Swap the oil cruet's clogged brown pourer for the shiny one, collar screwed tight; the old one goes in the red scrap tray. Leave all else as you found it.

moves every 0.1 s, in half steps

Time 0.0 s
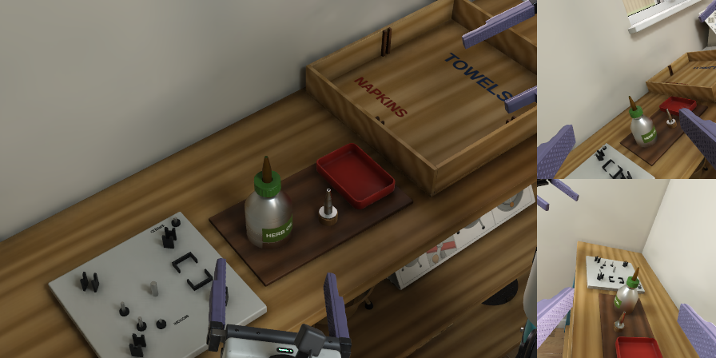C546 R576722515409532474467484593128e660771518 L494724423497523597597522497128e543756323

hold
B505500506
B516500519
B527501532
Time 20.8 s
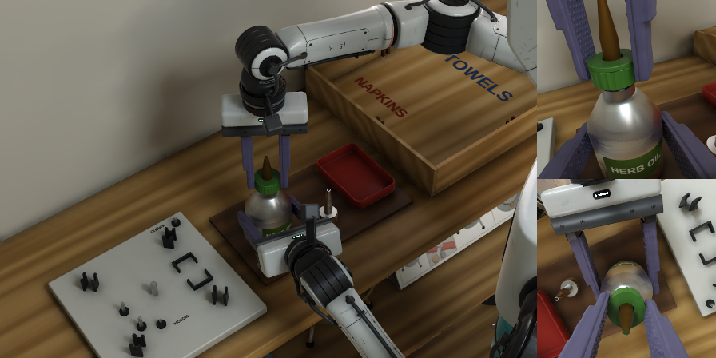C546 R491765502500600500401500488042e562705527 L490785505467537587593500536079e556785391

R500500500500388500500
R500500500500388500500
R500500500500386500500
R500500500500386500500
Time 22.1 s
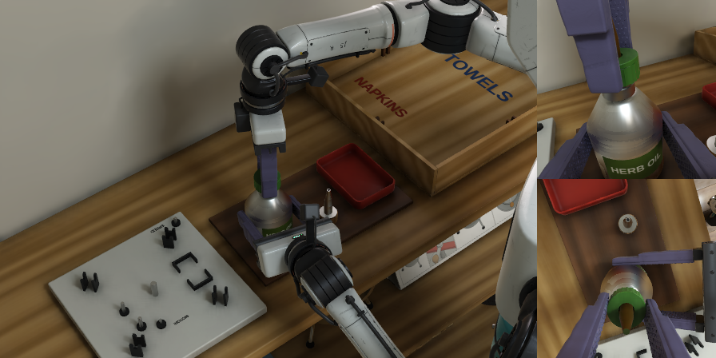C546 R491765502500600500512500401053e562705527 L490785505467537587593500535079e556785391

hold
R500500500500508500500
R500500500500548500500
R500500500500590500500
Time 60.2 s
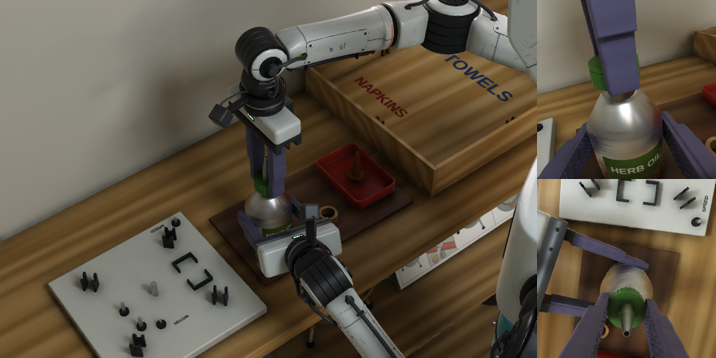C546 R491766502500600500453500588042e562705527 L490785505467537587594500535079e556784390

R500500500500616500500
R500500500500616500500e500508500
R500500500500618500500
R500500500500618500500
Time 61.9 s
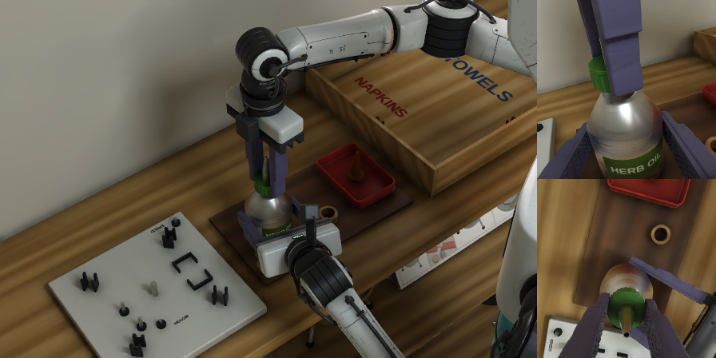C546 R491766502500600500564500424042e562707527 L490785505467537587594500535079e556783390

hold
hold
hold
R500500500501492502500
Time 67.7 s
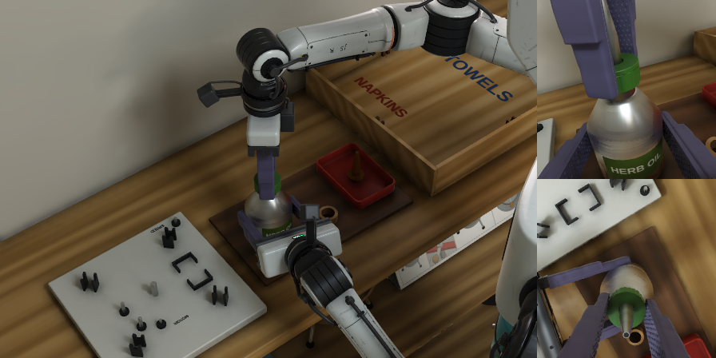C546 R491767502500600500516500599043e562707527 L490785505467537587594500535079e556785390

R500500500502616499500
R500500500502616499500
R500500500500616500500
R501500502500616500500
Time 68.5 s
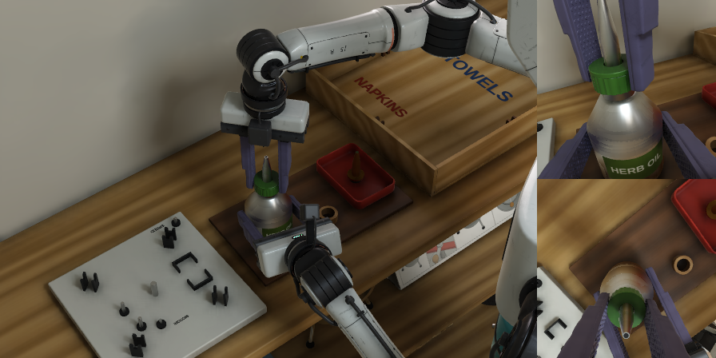C546 R491767502499600500594501466043e562707527 L490785505467537587594500535079e556785390

R500500500500608500500
R500500500500568500500
R500500500500524500500
hold
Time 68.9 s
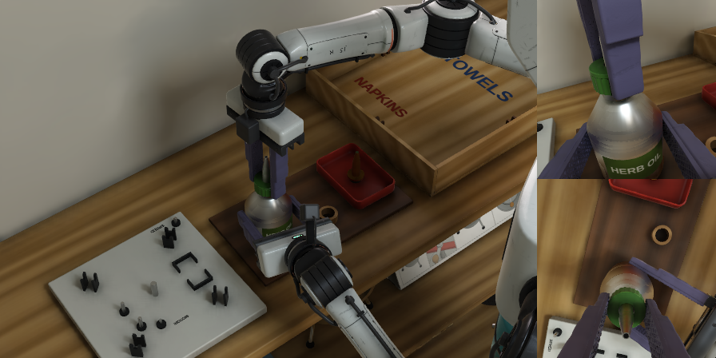C546 R491767502500600501565501424043e562707527 L490785505467537587594500535079e556785390

hold
R500500500500500500510
hold
hold
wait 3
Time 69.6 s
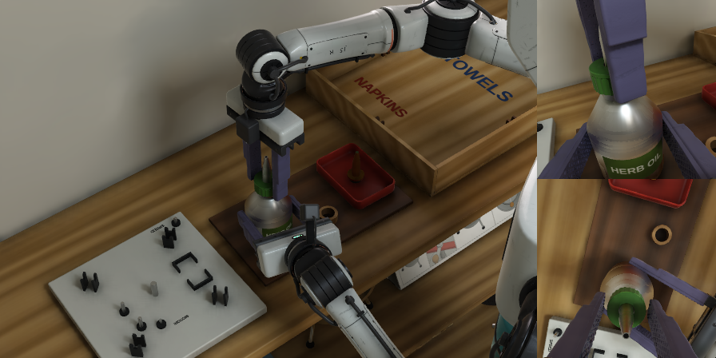C546 R491767502500600501565501424053e562707527 L490785505467537587594500535079e556785390

R500500500500476500500
R500500500500430500500
R500500500500398500500
R500500500500388500500
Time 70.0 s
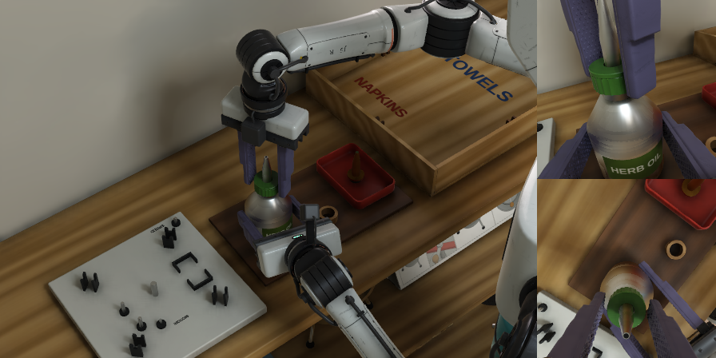C546 R491767502500600500592500460053e562707527 L490785505467537587594500535079e556785390

R500500500500386500500
R500500500500388500500
R500500500500388500500
R500500500500386500500
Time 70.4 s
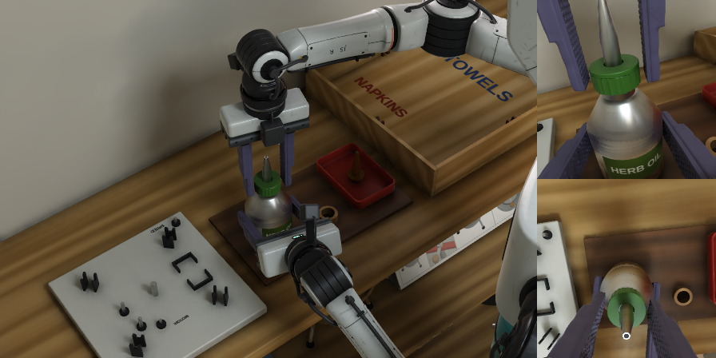C546 R491767502500600500591500542053e562707527 L490785505467537587594500535079e556785390

R500498500500386500500
R500498500500388500500
R500500500500388500500
R500502500500388500500
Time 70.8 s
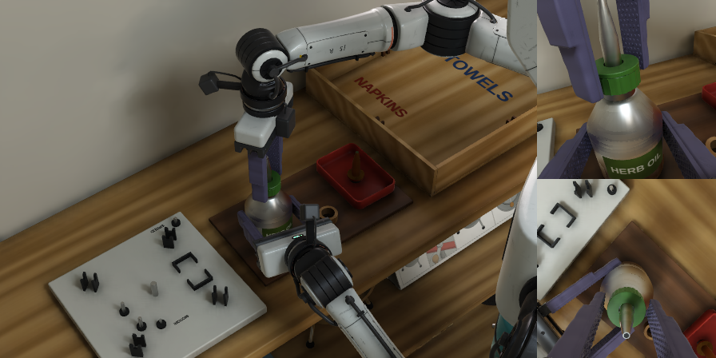C546 R491767502500600500528500596053e562706527 L490785505467537587594500535079e556785390

R500500500500388500500
R500500500500386500500
R500500500500412500500
R500500500500458500500
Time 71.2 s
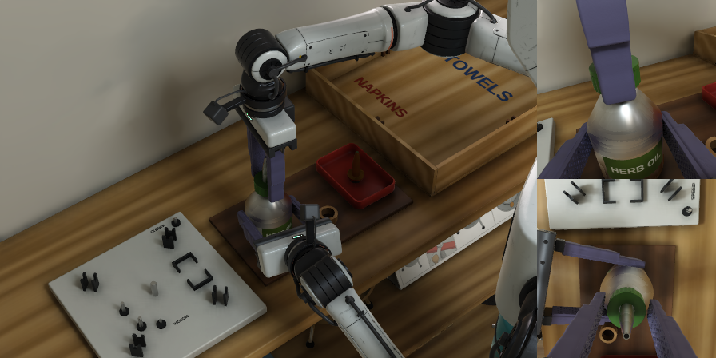C546 R491767502500600500452500588053e562706527 L490785505467537587594500535079e556785390

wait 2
R500500500500500500460
R500500500500500500460
R500500500500500500460
hold
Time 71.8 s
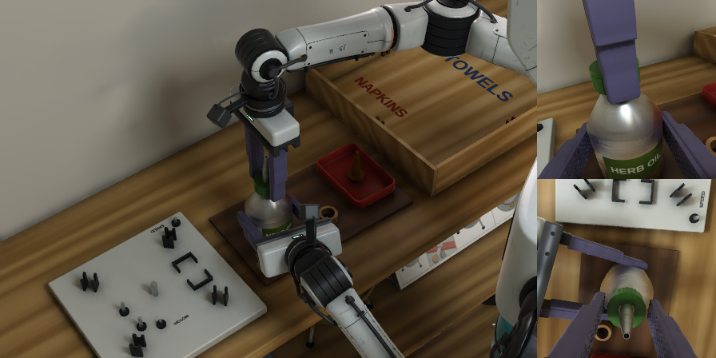C546 R491767502500600500448500585045e562706527 L490785505467537587594500535079e556785390

hold
R500500500500500500490
R500500500500508500490
R500500500500542500490
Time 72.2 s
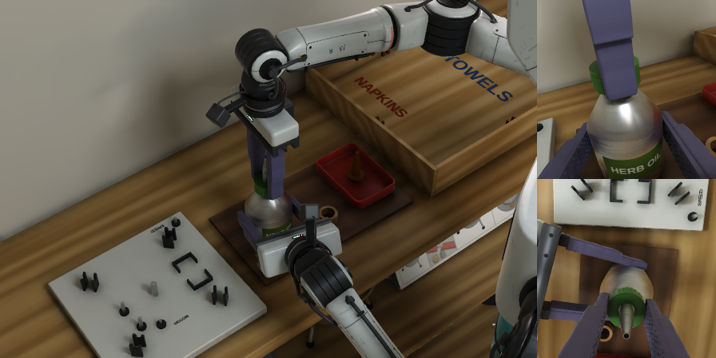C546 R491767502500600500453500588043e562706527 L490785505467537587594500535079e556785390

R500500500500580500500
R500502500500596500500
R500502500500598500500
R500502500500600500500
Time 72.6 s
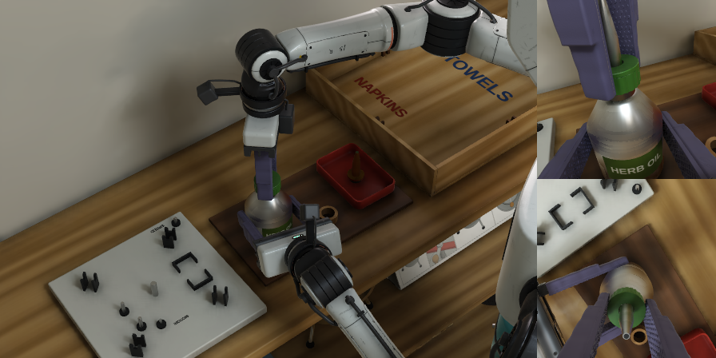C546 R491767502500600500523500597043e562706527 L490785505467537587594500535079e556785390

R500502500500600500500
R500502500500600500500
R500502500500600500500
R500502500500600500500
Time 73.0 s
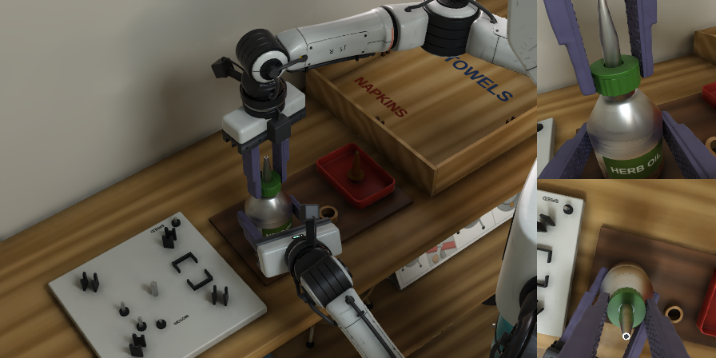C546 R491767502500600500583500555043e562706527 L490785505467537587594500535079e556785390

R500502500500598500500
R500502500500586500500
R500502500500572500500
R500502500500558500500
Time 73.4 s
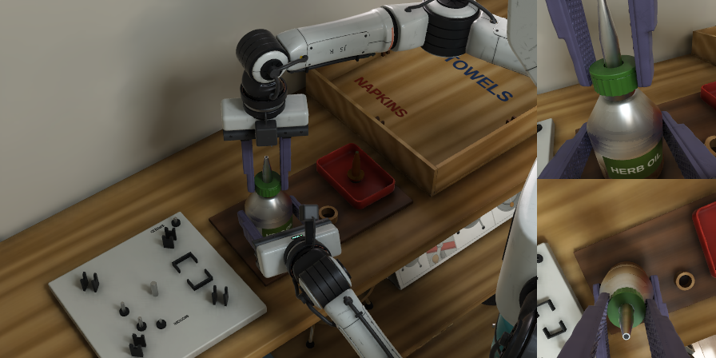C546 R491767502500600500600500500043e562707527 L490785505469537587594500534079e555785390

R500502500500546500500
R498500501500528500500
hold
hold
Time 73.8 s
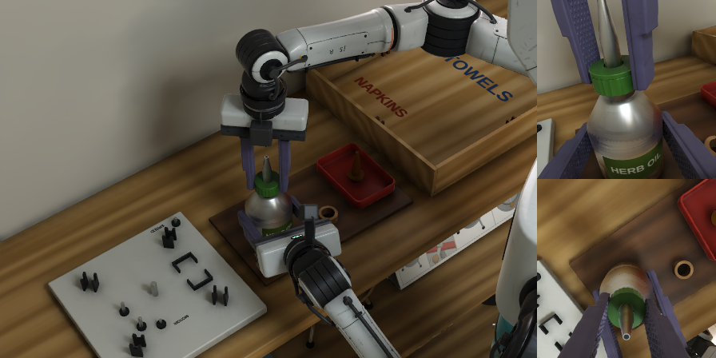C546 R491767502500600500599500485042e562707527 L490785505468537587594500534079e555785390

hold
R500500500500512500500
R500500500500524500500
R500500500500528500500
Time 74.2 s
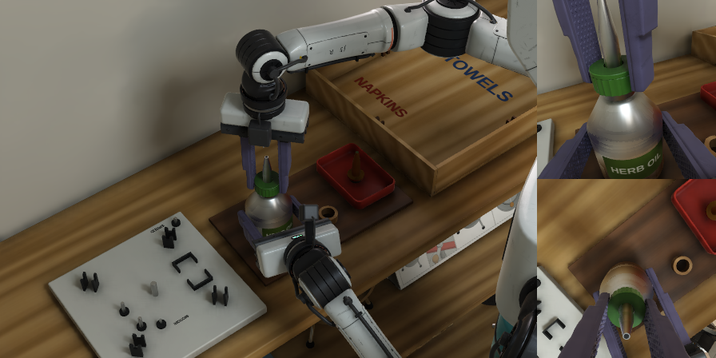C546 R491767502500600500597500476042e562707527 L490785505469537587594500533079e555785390

R498500501500528500500
R498500501500522500500
hold
hold
R498500501500508500538 L499500498500492500531
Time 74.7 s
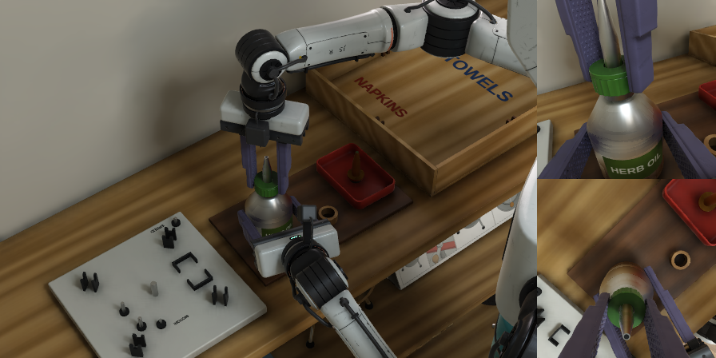C546 R491767502500600500595500468042e562707527 L490785505470537588595500532079e553784389

hold
hold
hold
hold
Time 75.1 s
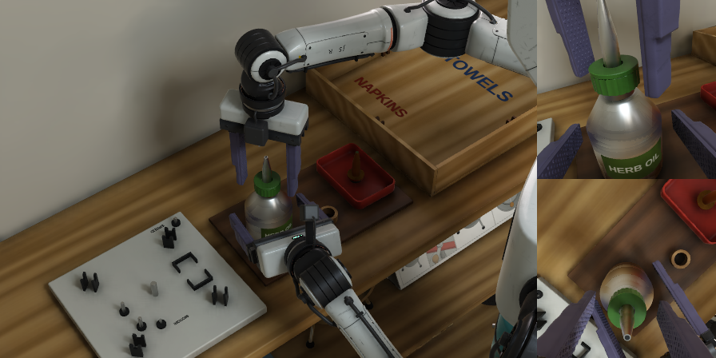C546 R491767502500600500594500465080e562707527 L490785505468537587594500535110e555785390

L498500501
R501496497 L499498498
R502476499 L504494485
R502450499 L511488471e520502484
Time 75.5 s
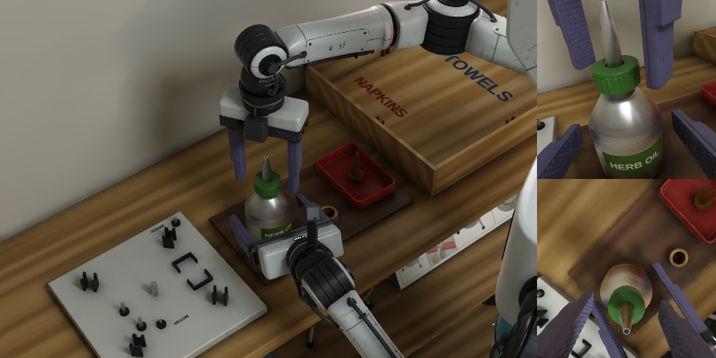C546 R491764502500600500594500465080e561706527 L491784503467537587593500536110e556785390

R502424499e497468492 L519478453
R504410499499500503500 L523472441e535504469
R518420498502500513500 L522468437
R531438496505500525500 L525464440e534504475
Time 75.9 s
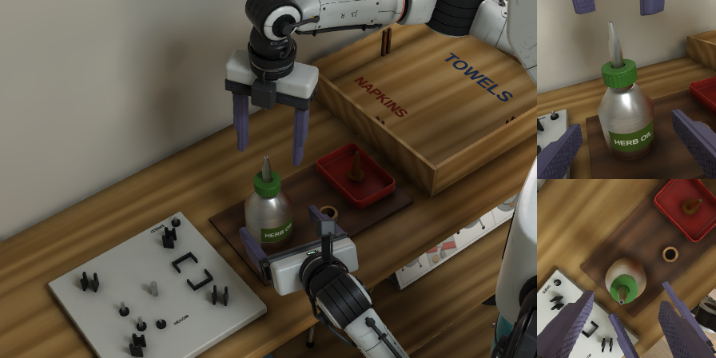C546 R494746501493600501593507465080e564698529 L496777490467537587593500536110e563786383

R543456495505500533500 L521464445e532502483
R549466494506500537500 L518466452e528502491
R546474493504500534500 L513472462e521500495
R539478493502498528500 L511480473e517500500
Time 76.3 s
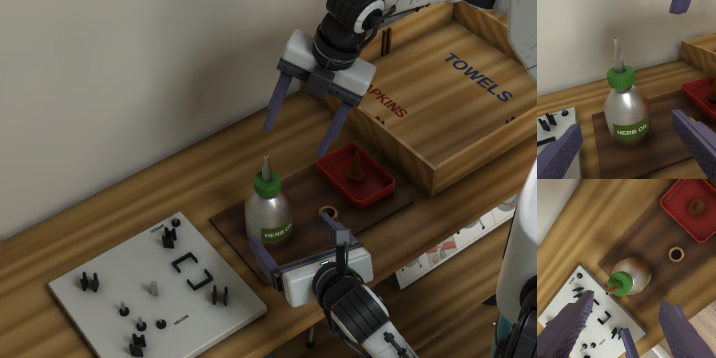C546 R503739500467594505588533466080e578697544 L499770480467537587593500536110e569786381

R524488496501498516500 L505490487e511500502
hold
hold
hold
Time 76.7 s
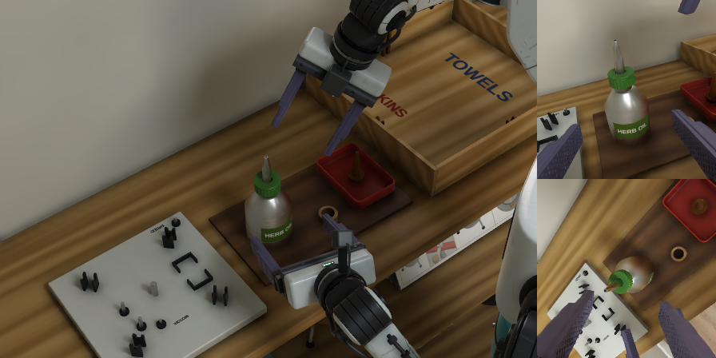C546 R505738500462593505587537466080e582698547 L500770479467537587593500536110e571786381

hold
hold
hold
hold
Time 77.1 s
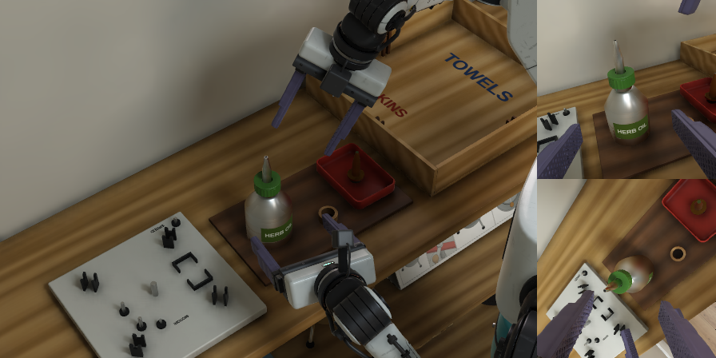C546 R505738500463593505587537466080e582698547 L500770479467537587593500536110e571786381

hold
hold
hold
hold
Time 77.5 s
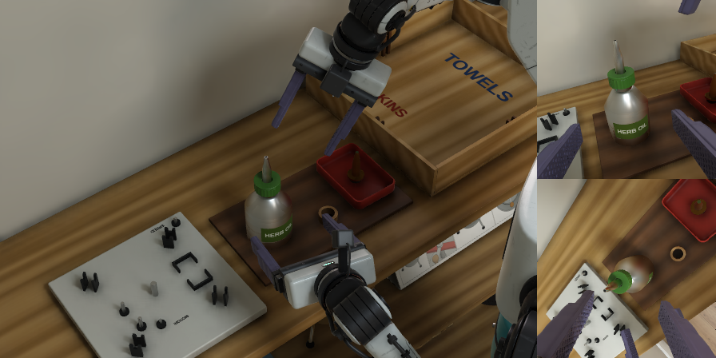C546 R505738500463593505587537466080e582698547 L500770479467537587593500536110e571786381

done
